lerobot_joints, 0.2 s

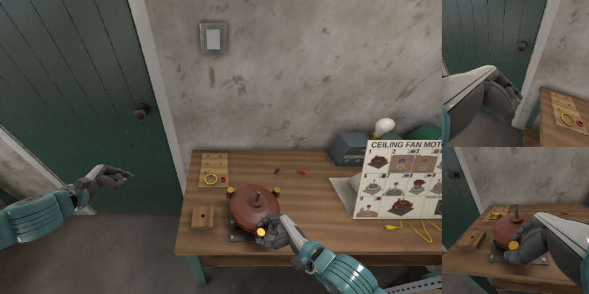R joints -20 34 -21 134 9 -40 71, 332 -120 101, 17 69 -71, 97 -23 0, 19, tips 15 23 124, 15 71 125, 6 43 73. L joints 16 80 -42 129 2 -37 139, 460 285 200, 44 -63 -64, -82 -57 0, 0, tips 21 -44 80, 18 -48 124, 6 -44 74. Torso joints 350. Base. Head 0 43. Camera 136 0 632, 73 0 -68, 0 -100 0
{"right_j1.pos": -20.2, "right_j2.pos": 34.4, "right_j3.pos": -20.8, "right_j4.pos": 134.0, "right_j5.pos": 9.2, "right_j6.pos": -40.3, "right_j7.pos": 70.7, "right_grip.pos": 20, "right_thumb_x.pos": 14.8, "right_thumb_y.pos": 23.0, "right_thumb_z.pos": 123.9, "right_index_x.pos": 15.0, "right_index_y.pos": 70.5, "right_index_z.pos": 125.0, "right_middle_x.pos": 6.3, "right_middle_y.pos": 43.5, "right_middle_z.pos": 73.4, "left_j1.pos": 16.5, "left_j2.pos": 80.0, "left_j3.pos": -41.7, "left_j4.pos": 129.2, "left_j5.pos": 2.2, "left_j6.pos": -36.8, "left_j7.pos": 138.7, "left_grip.pos": 0, "left_thumb_x.pos": 21.1, "left_thumb_y.pos": -43.8, "left_thumb_z.pos": 80.3, "left_index_x.pos": 17.6, "left_index_y.pos": -47.5, "left_index_z.pos": 124.2, "left_middle_x.pos": 5.9, "left_middle_y.pos": -43.8, "left_middle_z.pos": 74.3, "t1.pos": 350.0, "forward.pos": 0.0, "left.pos": 0.0, "turn_left.pos": 0.0, "pan.pos": -0.1, "tilt.pos": 42.9}

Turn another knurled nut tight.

{"right_j1.pos": -4.2, "right_j2.pos": 52.9, "right_j3.pos": -32.5, "right_j4.pos": 127.9, "right_j5.pos": 33.8, "right_j6.pos": -29.6, "right_j7.pos": 60.5, "right_grip.pos": 19, "right_thumb_x.pos": 14.3, "right_thumb_y.pos": 22.8, "right_thumb_z.pos": 123.9, "right_index_x.pos": 14.9, "right_index_y.pos": 69.9, "right_index_z.pos": 125.1, "right_middle_x.pos": 6.7, "right_middle_y.pos": 43.8, "right_middle_z.pos": 73.6, "left_j1.pos": 16.3, "left_j2.pos": 80.2, "left_j3.pos": -41.6, "left_j4.pos": 129.2, "left_j5.pos": 2.1, "left_j6.pos": -36.6, "left_j7.pos": 138.9, "left_grip.pos": 0, "left_thumb_x.pos": 21.6, "left_thumb_y.pos": -44.3, "left_thumb_z.pos": 80.5, "left_index_x.pos": 17.6, "left_index_y.pos": -47.6, "left_index_z.pos": 124.2, "left_middle_x.pos": 5.9, "left_middle_y.pos": -43.5, "left_middle_z.pos": 74.3, "t1.pos": 350.1, "forward.pos": -0.1, "left.pos": -0.1, "turn_left.pos": 0.0, "pan.pos": -0.2, "tilt.pos": 42.9}
